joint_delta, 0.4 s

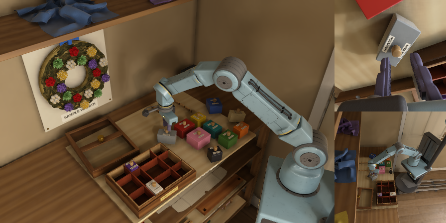R joints -1 48 -14 81 -4 62 97, 657 -68 106, -1 1 -100, -77 64 1, 28. Torso joints 531. Camera 243 956 1015, 29 -74 -60, -93 -37 0

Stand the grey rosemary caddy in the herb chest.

R503504500499502495499500
